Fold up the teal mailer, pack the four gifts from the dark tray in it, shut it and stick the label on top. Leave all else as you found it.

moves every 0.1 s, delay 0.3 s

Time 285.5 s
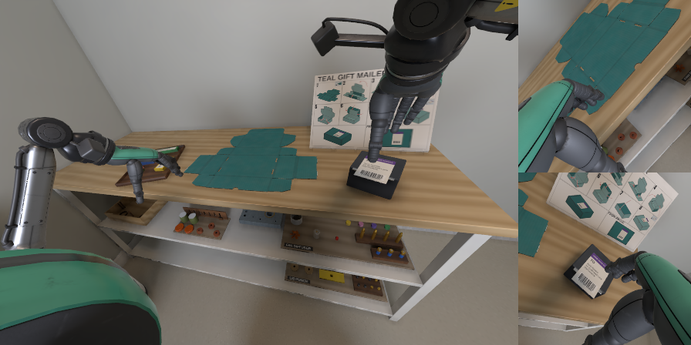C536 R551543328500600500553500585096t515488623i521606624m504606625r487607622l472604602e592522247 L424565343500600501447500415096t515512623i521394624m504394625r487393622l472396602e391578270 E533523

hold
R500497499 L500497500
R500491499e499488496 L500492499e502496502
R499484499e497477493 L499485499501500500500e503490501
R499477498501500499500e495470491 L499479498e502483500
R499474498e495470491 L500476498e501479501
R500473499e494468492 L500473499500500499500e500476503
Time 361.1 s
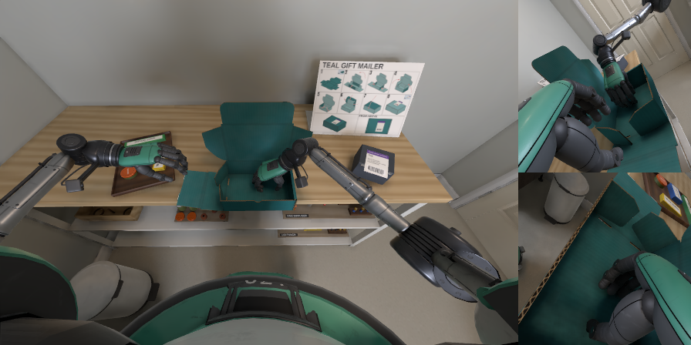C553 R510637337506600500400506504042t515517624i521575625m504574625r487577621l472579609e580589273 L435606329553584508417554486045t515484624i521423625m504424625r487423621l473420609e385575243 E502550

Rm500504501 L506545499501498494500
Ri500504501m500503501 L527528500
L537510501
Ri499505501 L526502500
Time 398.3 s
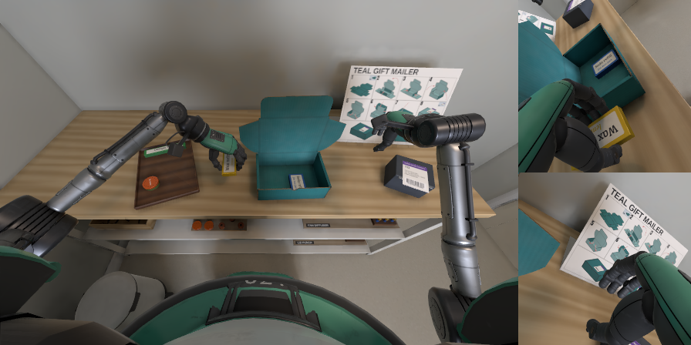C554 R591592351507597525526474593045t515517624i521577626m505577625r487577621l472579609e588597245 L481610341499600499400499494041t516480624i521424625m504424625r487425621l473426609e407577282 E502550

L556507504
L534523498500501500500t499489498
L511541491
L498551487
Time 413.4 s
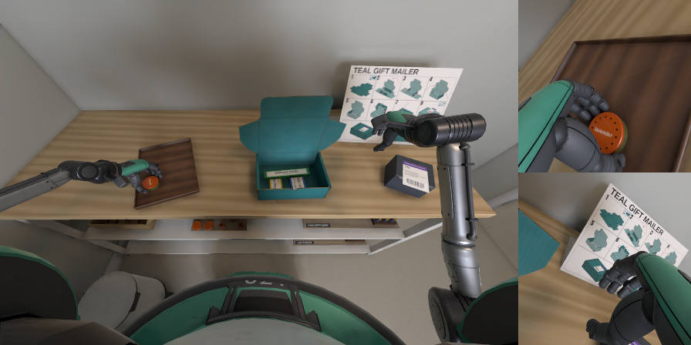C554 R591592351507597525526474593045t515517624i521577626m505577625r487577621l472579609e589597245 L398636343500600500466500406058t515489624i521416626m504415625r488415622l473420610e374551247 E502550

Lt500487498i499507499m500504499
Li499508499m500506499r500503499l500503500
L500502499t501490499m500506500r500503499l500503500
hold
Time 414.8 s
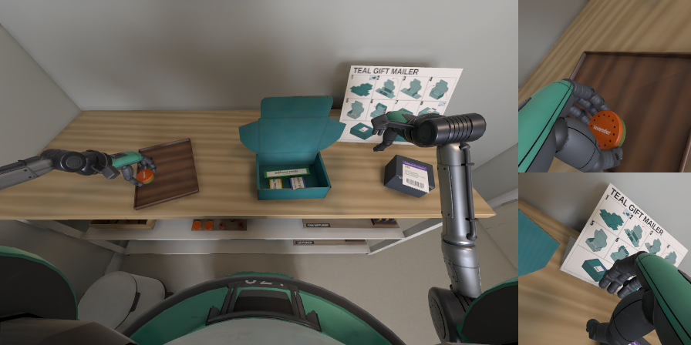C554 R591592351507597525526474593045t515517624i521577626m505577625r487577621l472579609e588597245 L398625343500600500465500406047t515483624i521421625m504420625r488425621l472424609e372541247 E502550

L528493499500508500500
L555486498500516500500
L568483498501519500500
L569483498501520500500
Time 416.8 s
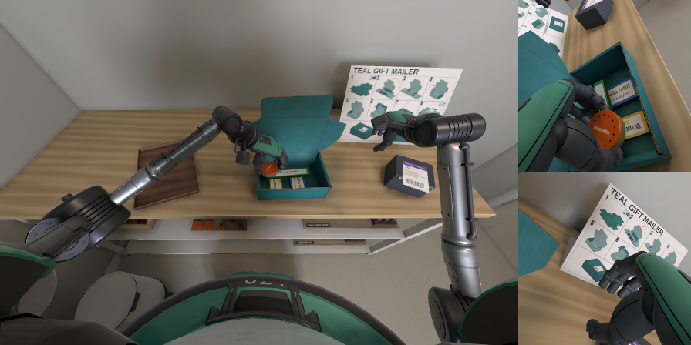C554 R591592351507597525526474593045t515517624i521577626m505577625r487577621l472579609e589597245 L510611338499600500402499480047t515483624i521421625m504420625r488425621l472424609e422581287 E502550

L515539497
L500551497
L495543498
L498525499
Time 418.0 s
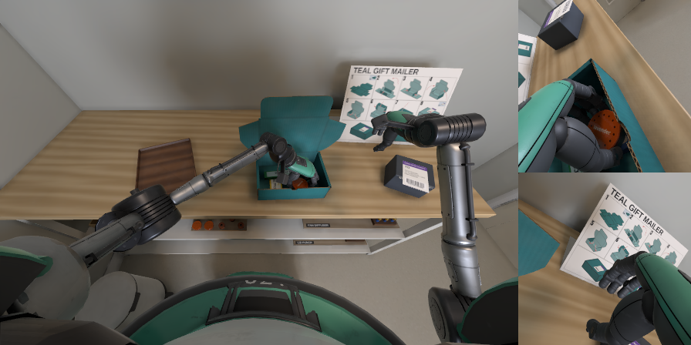C554 R591592351507597525526474593045t515517624i521577626m505577625r487577621l472579609e589597245 L534632337500600500400500498047t515483624i521421625m504420625r488425621l472424609e444584289 E502550

L500498500t500502500i500498500m500498500r500497500l500497500
L500494500t500502500i500497500m500497500r500497500l500497500
Rl499502499 L501470500t500507500i500494500m500494500r500493500l500493500
Rl499502499 L500446500t500513500i500490500m500490500r500486500l500486499
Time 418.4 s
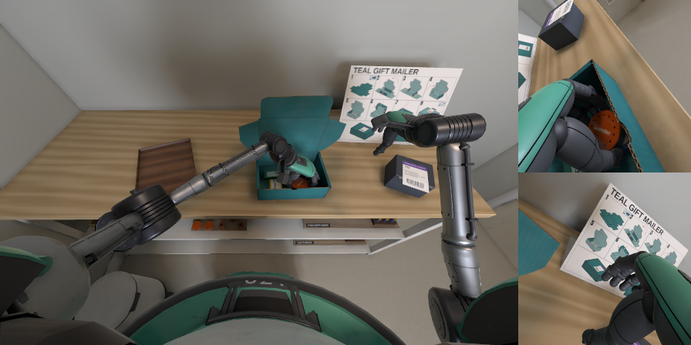C554 R591592351507597525526474593073t515503625i521591626m504591625r487592622l473591608e588597245 L534632337500600500400500498050t515485624i521419625m504418626r488424621l472422609e444584289 E502550

L489438501498496499500t500513500i500489500m500490500r500485500l500486498e485484513
Rl500500501 L472446502495490498500i500493500m500494500
L451465504491483496500r500495500l500497499
L435484505488478494500
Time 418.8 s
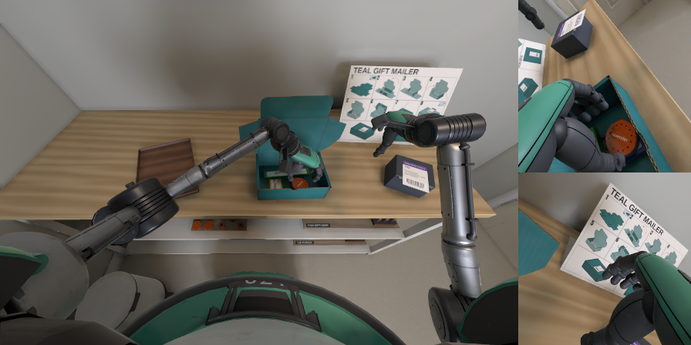C554 R591592351507597525526474593079t515500625i521593626m504593625r487594621l472594607e588597245 L534617337500600500400500497067t515494625i521411625m504410626r488414621l472410609e443582292 E502550

Rl500501500 L428493505487475493500
L429493505487475493500
L430493504487475493500
L431492505487475494500
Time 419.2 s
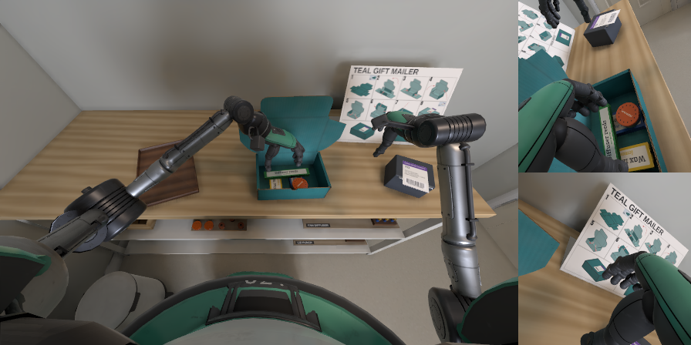C554 R591592351507597525526474593079t515500625i521593626m504593625r487594621l472594607e589597245 L510603338511599487406506466078t515500624i521406625m504407626r488406621l472405607e420581286 E502550

L432491509487475494500
L433488515487475493500
L438485524487475493500
L445481534487476494500
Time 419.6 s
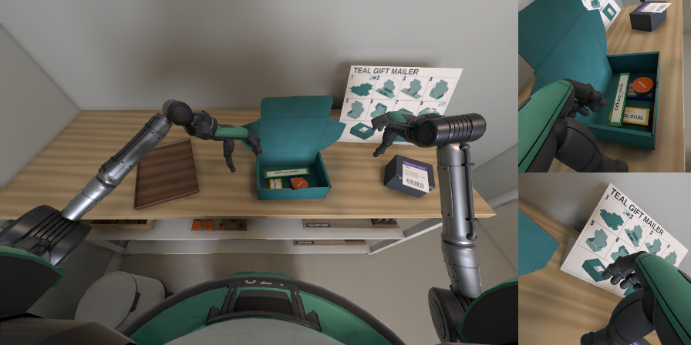C554 R591592351507597525526474593079t515500625i521593626m504593625r487594621l472595607e588597245 L482599340528593477425506434078t515500624i521406625m504407626r488406621l472405607e400579272 E502550

L452478542487477494500
L457476547488477494500
L458476548489478494500
L458476547489478494500
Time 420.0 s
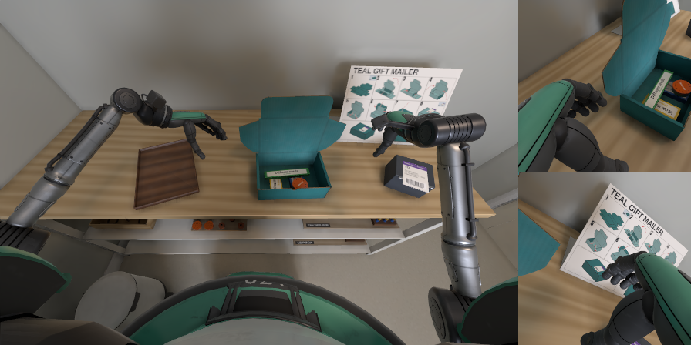C553 R591592351507597525526474593079t515500625i521593626m504593625r487594621l472595607e589597245 L461592351544586474450500414078t515500624i521406625m504407626r488406621l472405607e394575269 E502550

L459477546489478495500
L463478543490479496500
L477486527494486497500
L492495510
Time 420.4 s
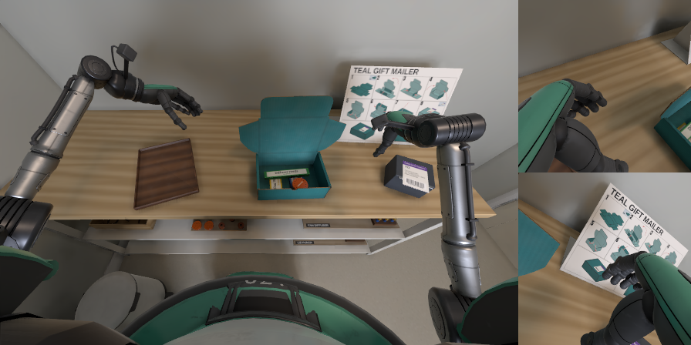C554 R591592351507597525526474593079t515500625i521593626m504593625r487594621l472595607e589597245 L443581370560577477479487403078t515500624i521406625m504407626r488406621l472405607e396570277 E502550

hold
hold
hold
hold
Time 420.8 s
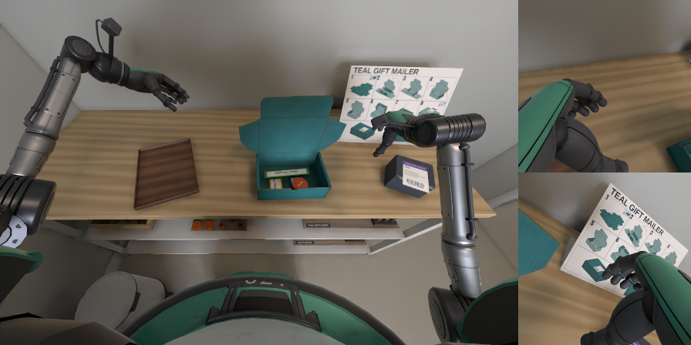C554 R591592351507597525526474593079t515500625i521593626m504593625r487594621l472595607e589597245 L435576380567572482495480402078t515500624i521406625m504407626r488406621l472405607e398564284 E502550

hold
R500499500 L500501500
hold
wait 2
B499498500
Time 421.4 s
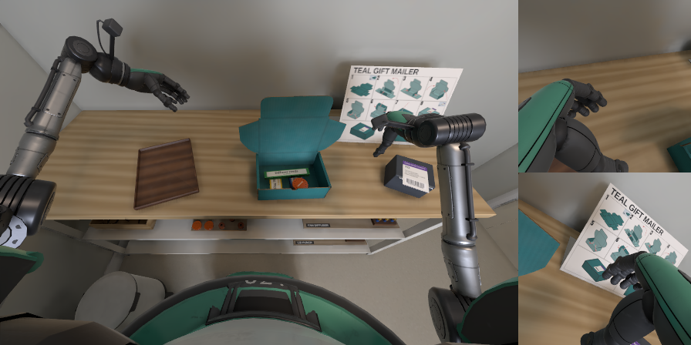C554 R591592351507597525526474593079t515500625i521593626m504593625r487594621l472595607e589597245 L435577380566573482495481402078t515500624i521406625m504407626r488406621l472405607e398564284 E502550

B497492502
B493483504
R502500498 L503498499 B489474507
B486466508
B484459509
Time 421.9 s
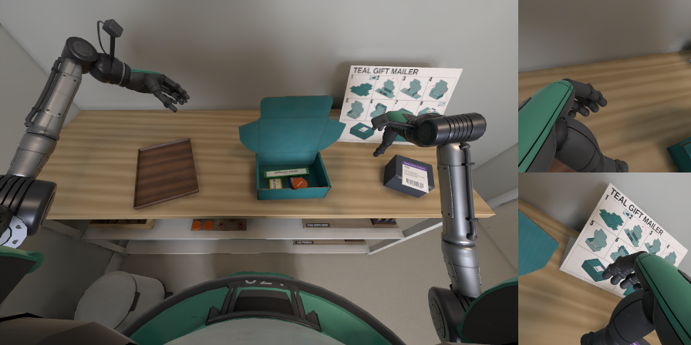C554 R591592351507597525526474593079t515500625i521593626m504593625r487594621l472595607e589597244 L436577380567572482495481402078t515500624i521406625m504407626r488406621l472405607e399564284 E502550

B482455510
B481454511
B481454511
B482455511
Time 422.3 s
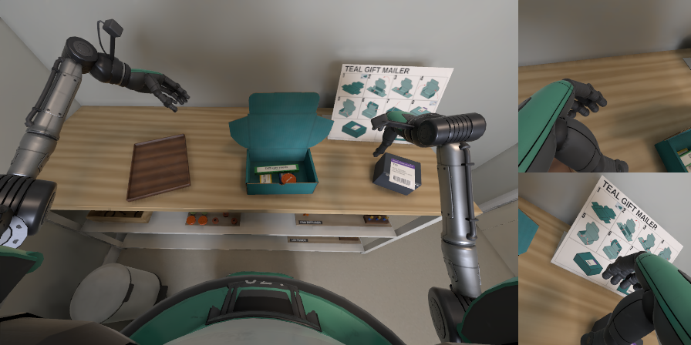C554 R591592351507597525526474593079t515500625i521593626m504593625r487594621l472595607e591597244 L436577380566573482495481402078t515500624i521406625m504407626r488406621l472405607e401564283 E502550

B483459510
B485465509
B488472507
B492480505
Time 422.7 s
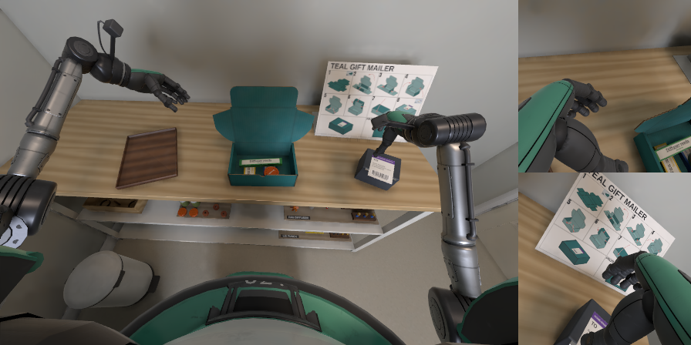C553 R591592351507597525526474593079t515500625i521593626m504593625r487594621l472595607e588597245 L436577380566573482495481402078t515500624i521406625m504407626r488406621l472405607e398564285 E502550

B496489502
hold
hold
hold
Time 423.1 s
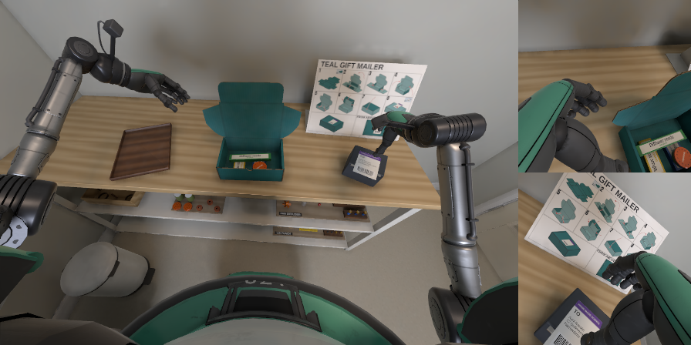C553 R590592351506597525526474593079t515500625i521593626m504593625r487594621l472595607e588597245 L435576380566573482495481402078t515500624i521406625m504407626r488406621l472405607e398564285 E502550

hold
hold
hold
hold
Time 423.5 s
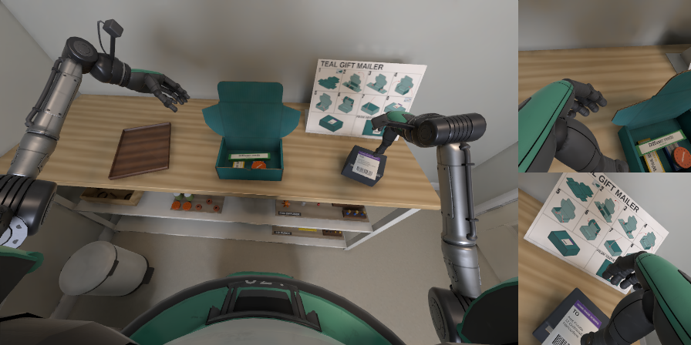C554 R591592351507597525526474593079t515500625i521593626m504593625r487594621l472595607e589597244 L436577380566573482495481402078t515500624i521406625m504407626r488406621l472405607e399564284 E502550

hold
R487495509504491506500t500502500i500498500m500497500r500497500l500498501 L505500508t500498500i500503500m500502500r500503500l500502501
R476490519509483511500t500504500i500496500m500495500r500495500l500496502 L511499516501501500500t500495500i500505500m500505500r500505500l500504502
R472487524511479514500r500495500 L514499521r500505500
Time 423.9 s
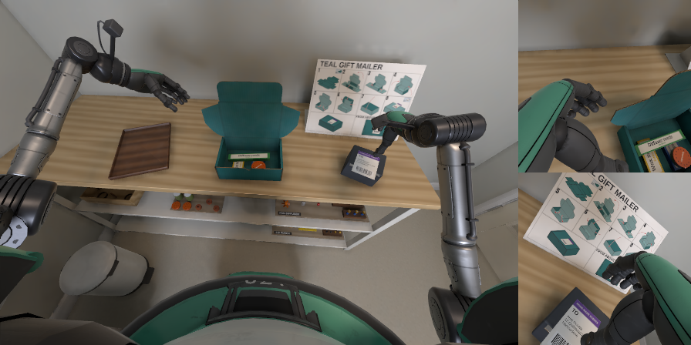C554 R591592351507597525526474593079t515500625i521593626m504593625r487594621l472595607e588597245 L436577380566573482495481402078t515500624i521406625m504407626r488406621l472405607e398564284 E502550

R472487524512478515500t500504500i500496500m500495500r500495500l500496501 L513500522501501500500t500495500i500505500m500505500r500505500l500504501
R470487525512478515500t500504500i500496500m500495500r500495500l500494501 L513500520501501500500t500496500i500505500m500505500r500505500l500506501
R469487526511479516500i500496500m500495500r500495500l500494500 L513501518t500496500i500505500m500505500r500505500l500506500
R466486529504482517500t500504500i500496500m500495500r500495500l500494500 L513503513t500496500i500505500m500505500r500505500l500506500
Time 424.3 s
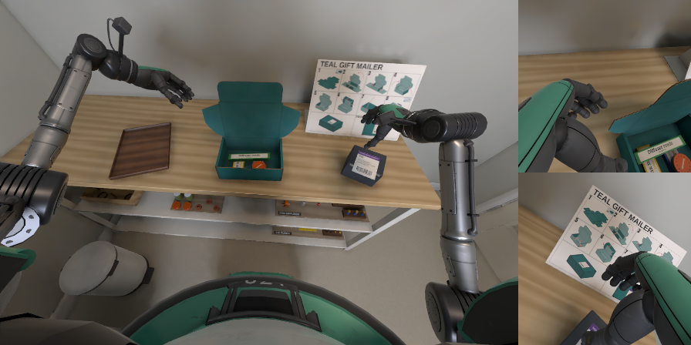C553 R582588358489594534511468594072t515503625i521590626m504589625r487590621l472591608e588597247 L439577386566573482494481402070t515496624i521411625m504410626r488410621l472409608e403563290 E502550

R463487532495487517500t500504500i500496500m500495500r500495500l500495500 L513507508t500496500i500505500m500505500r500505500l500505500
R463489532485494514500i500496500m500495500r500495500l500494500 L511510503t500496500i500505500m500505500r500505500l500506500
R465492530477500511500t500504500i500496500m500495500r500495500l500495500 L511512499500501500500t500496500i500505500m500505500r500505500l500506500
R468492528474504509500t500504500i500495500m500495500r500495500l500495500 L511512496t500496500i500505500m500506500r500505500l500505500
